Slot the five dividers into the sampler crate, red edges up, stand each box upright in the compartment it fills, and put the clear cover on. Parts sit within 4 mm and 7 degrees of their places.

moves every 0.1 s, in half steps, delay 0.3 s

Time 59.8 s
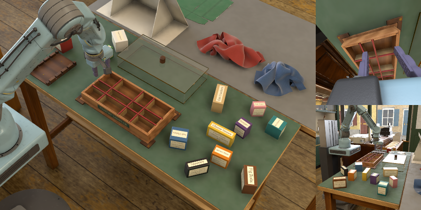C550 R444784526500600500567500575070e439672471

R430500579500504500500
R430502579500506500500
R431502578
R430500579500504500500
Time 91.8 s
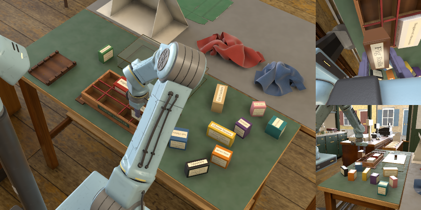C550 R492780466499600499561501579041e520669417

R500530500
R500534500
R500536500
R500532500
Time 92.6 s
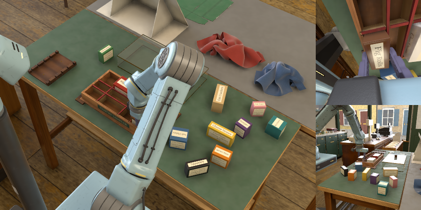C550 R493793465499600499561501579041e520676426

R500500500
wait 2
R500500500500502500510
R500500500500502500508
R500500500500500500500
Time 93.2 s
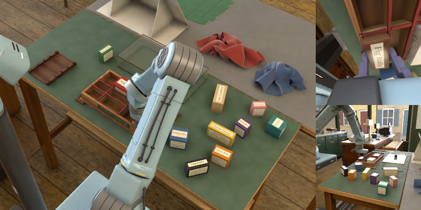C550 R492793465499600499561501579041e520676426

hold
hold
hold
R499486499
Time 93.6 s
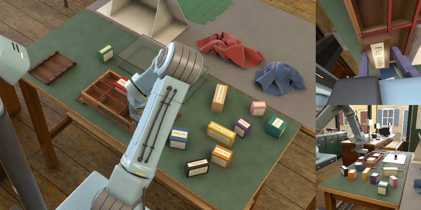C550 R492793465499600499561501579049e520676426

R501468499
R514456496
R532456497500502500500
R564470498
R591486498500504500507e554502460
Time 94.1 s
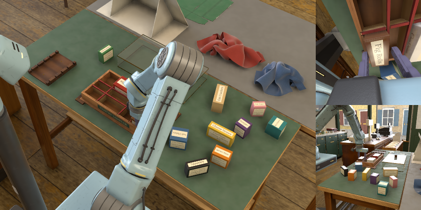C550 R493789465499600499561501579049e520672422

R602496497
R604500494500504500500
R603502495500504500500
R606502495500504500500
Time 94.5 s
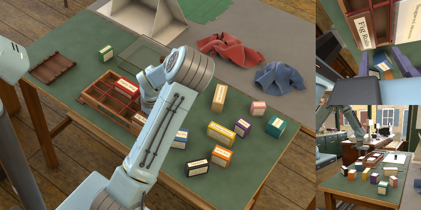C550 R511783464499600499563501577056e530672413

R606502495500504500500
R603502495500504500500
R605502497500504500500
R607500497500506497500
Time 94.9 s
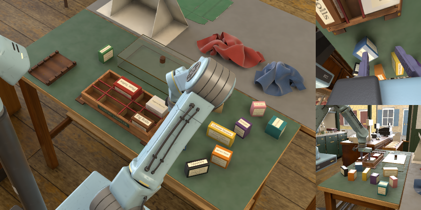C550 R531784464499600500565501576056e541675406

R603500495
R603502495500504500500e545532476
R603502495500504500500
R603502495500504500500
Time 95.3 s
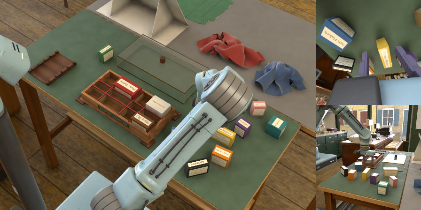C550 R557784463500600499568500573056e550680401

R589500496501504499500
R576500496
R552500498500502500500
R533502500
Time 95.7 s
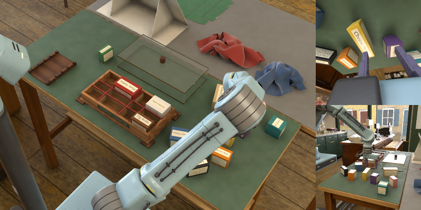C550 R579784462500600500570501571056e558687398

hold
R503498500
hold
R500500500
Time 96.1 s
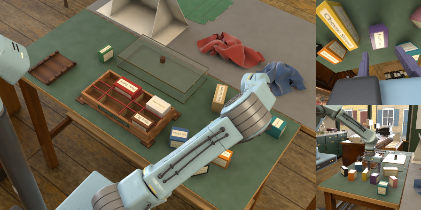C550 R587785461499600499571501570056e560690397

hold
hold
R493512507501498499500
R490526515
R491538516500498500500
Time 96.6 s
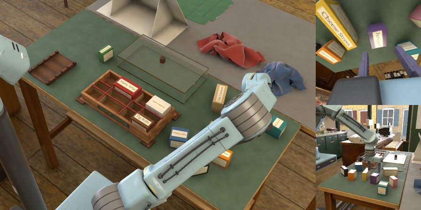C550 R586784461500600500571501571056e560690397

R495542512
R498538506
R500530503501500499460
R503514503501500499460
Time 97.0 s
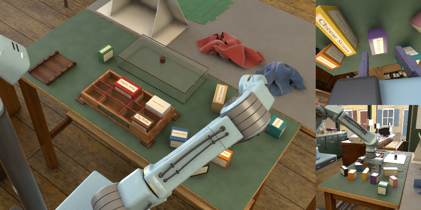C550 R585792464500600500570500571056e561694401

R503504503500500500460
R502500504500500500460
R500500503500500500490
R500500500500500500490
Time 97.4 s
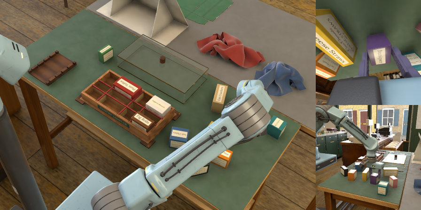C550 R585795465500600500570500571042e562697402

R500500500500500500490
hold
hold
hold
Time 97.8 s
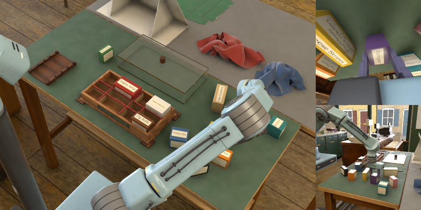C550 R585795465500600500570500571040e562697402

hold
R500484500
R500464500
R500434500e490468481
R497414500e483456477
R479416500
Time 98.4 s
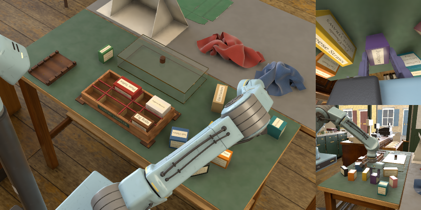C550 R585793465500600500570500572040e561695402

R453430504500498500500
R424456510
R404482511500498500500
R396496512500496500500
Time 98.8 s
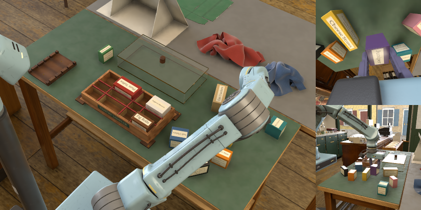C550 R580775465501600500570499572040e556684398

R393500512
R394502510499496501500
R393502512e464482519
R394502510500498500500e464484522
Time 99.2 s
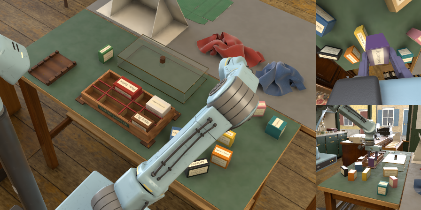C550 R559772468501600501568499573040e547676400

R393502512500496500500
R393502512500496500500
R396502512500496500500
R394502510
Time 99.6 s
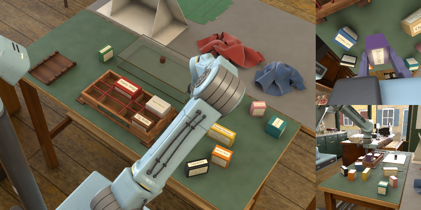C550 R538773470501600500567499575040e538672405

R394502510500498500500
R393502512500496500500
R396502512
R396502512500496503500
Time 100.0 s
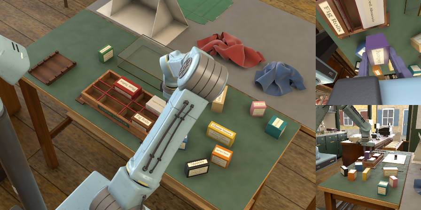C550 R515773472501600500565499576040e528669412

R396502512e458506535
R408506510500498500500e462510533
R427512507500498500500e465510530
R455516505500498500500
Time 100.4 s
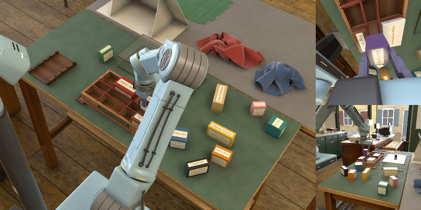C550 R489774475500600500562500578040e518669420

R482516502
R496510502
hold
hold
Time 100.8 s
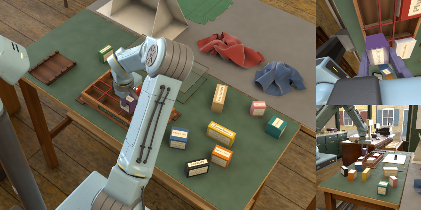C550 R478777476500600500561500579040e512672425

hold
hold
R500510500
R500520500
R500526500
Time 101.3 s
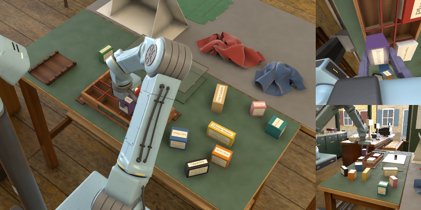C550 R478778476500600500561500579040e512672426

R500528500
R500530500
R501532499
R500534500
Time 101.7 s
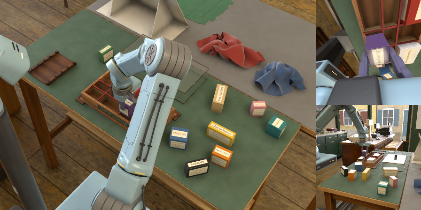C550 R478784476500600500561500579040e512675428

R500536500
R500532500
R500524500
R500512500
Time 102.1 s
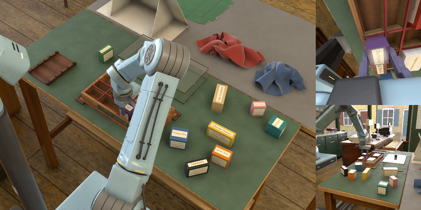C550 R479790476500600500561500579040e511679432

hold
hold
hold
hold
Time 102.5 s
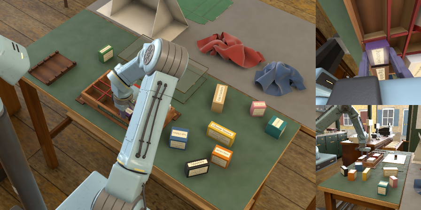C550 R479793476500600500561500579040e511680434

R500502500497500500510
R500502500497500500508
hold
hold
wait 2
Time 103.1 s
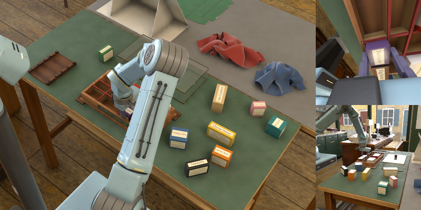C550 R479794476500600499561501579049e511681434

R499484499
R500468497
R508460497500504500500
R524460497500508500500
R551468500500516500500
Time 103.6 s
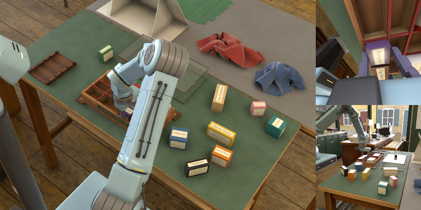C550 R478790476500600499561501579049e511679432

R576484498500526500521e544490469
R596496497500532500500
R605500497500534500500
R605500497500536500500
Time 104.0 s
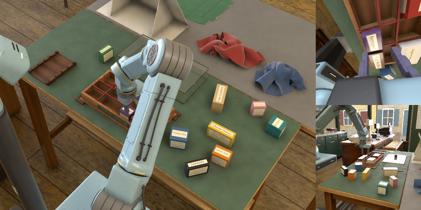C550 R489784476500600499571500571049e517674426

R605500497500536500500
R605502497500536500500
R606502498500536500500
R605500497500534500500
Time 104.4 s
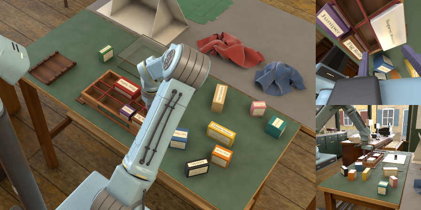C550 R508784475500600499585501553070e527675420

R607500497501534499500
R605502497501534499500e543518479
R603502498500536500500
R605500497500536500500
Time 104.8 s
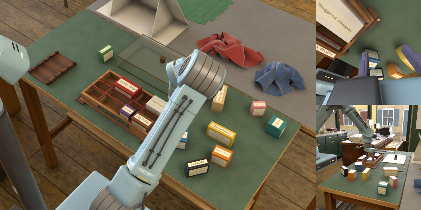C550 R532784475499600499596501528070e536677415

R605500497500536500500
R605500497500536500500
R606502495500534500500
R607502497501536499500
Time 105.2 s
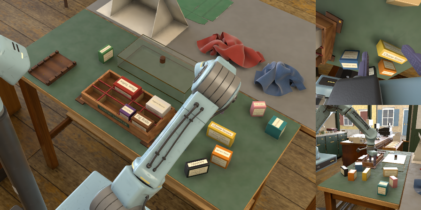C550 R555784474500600500600500501070e544682411

R605502497501536499500
R603500498500534500500
R603500498500534500500
R596502497500532500500
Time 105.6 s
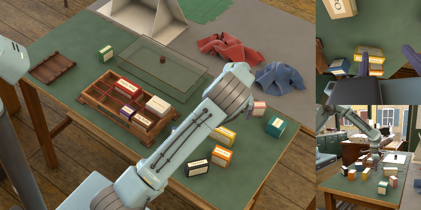C550 R581784473500600500596500471070e552689410

R588502495501530499500
R572502497501524499500
R554500500500518500500
R537500501499512499500
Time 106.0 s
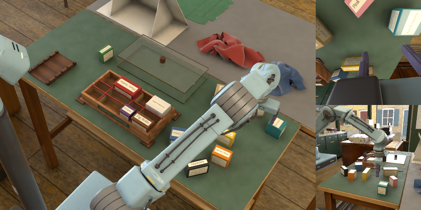C550 R602785472500600500586500449070e558700412

R524500500499508499500
hold
R503502500
hold
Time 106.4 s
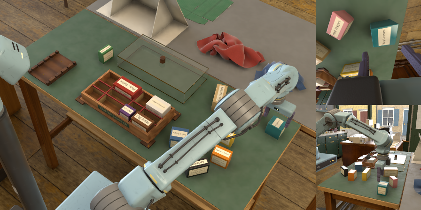C550 R611785472500600500580500441070e560707414

R500500500
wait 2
R506512505501502499500
R512526511501504499500
R510538509
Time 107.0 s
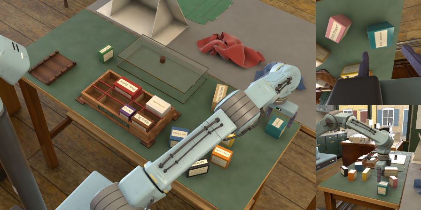C550 R611785472500600500580500440070e560707414

R507542507
R504536501e513530501
R503526500501500501460
R503512497501502501460
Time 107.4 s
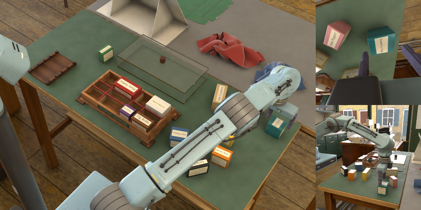C550 R613791474501600500579500438070e561714417

R504504498500502500460
R504500498500500500460
R501500499500500500490
R501500499500500500490
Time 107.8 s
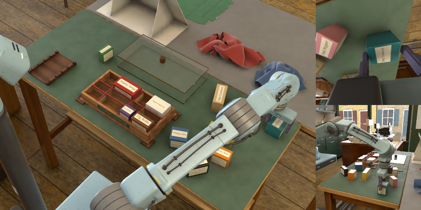C550 R614795474500600500578500438056e563717416

R500500500499500499490
hold
R500500500500500500500
hold
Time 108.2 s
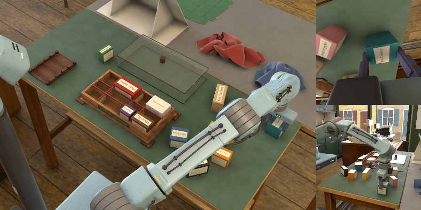C550 R614795474500600500578500438055e563717416

hold
hold
hold
R500484500
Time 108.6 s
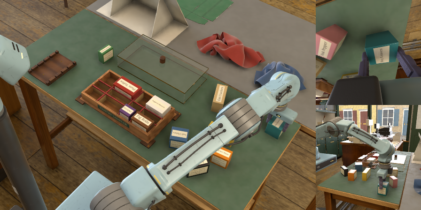C550 R614795474500600500578500438054e563717416

R500462500
R500430500
R497412500500498500500
R480414501500492500500
R459432507500486500500
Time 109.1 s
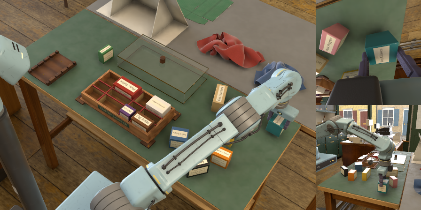C550 R614785474500600500579500438054e562713415

R430460513500476500500
R407480517500466500500
R398492516500462500500
R398498516500462500500
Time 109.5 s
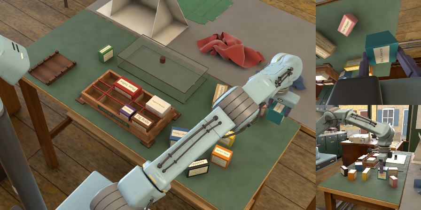C550 R606773475500600501585500447054e557699413

R399502517500462500500e473460495
R399502517500462500500
R399500517500462500500
R398500516500462500500
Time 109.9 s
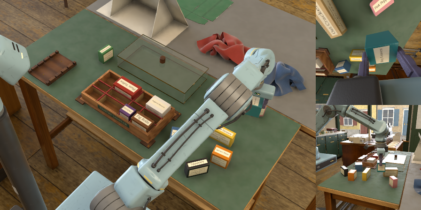C550 R583772479500600501596500474054e549688412

R396500517500460500500
R396502517500462500500
R396502517500462500500
R395500516500462500500
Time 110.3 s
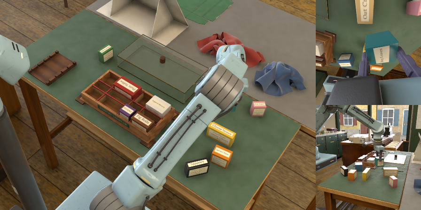C550 R558772483500600501600500506054e542681413

R396500517500462500500e471490517
R398502516500462500500e471494520
R398502516500462500500e469496523
R399500517500462500500
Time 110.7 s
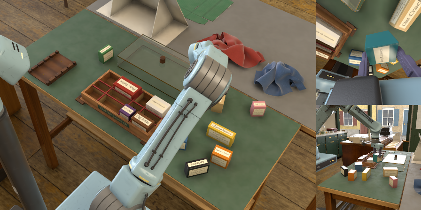C550 R538773486500600501595500531054e535678416

R398500519500462500500
R399502517500464500500
R402502514500464500500
R416504513500468500500
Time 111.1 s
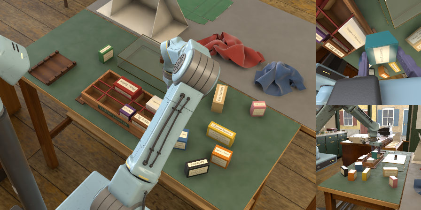C550 R513773490500600501580500560054e528677422

R430506513500474500500
R445510510500480500500
R468514506500488500500
R485516502501494501500
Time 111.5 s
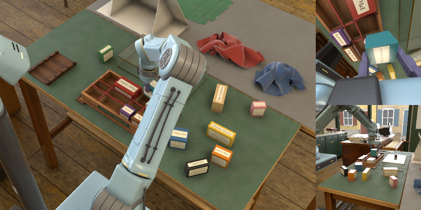C550 R497774493500600500566500575054e520678428

R497510500
hold
R500500500
hold
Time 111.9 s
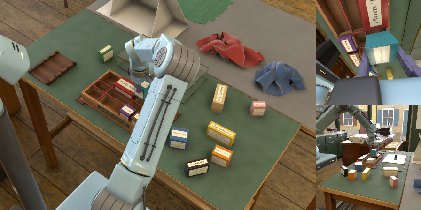C550 R492777493499600501561500579054e518680430

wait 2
R501510501499500499500
R503520500496500499500
R500526500
R500528500
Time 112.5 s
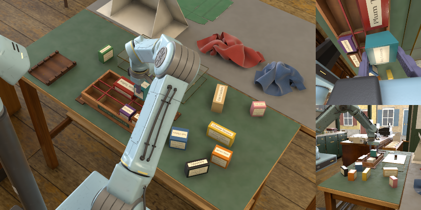C550 R492778493500600501561500579054e518680431

R500530500
R500532500
R500534500e506522514
R500536500
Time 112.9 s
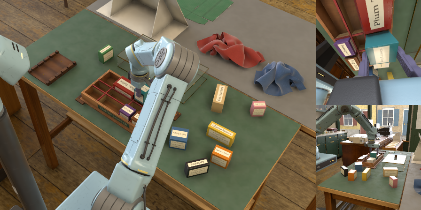C550 R492785493500600499561501579054e518684434

R501532499
R500524500
R500512500
hold
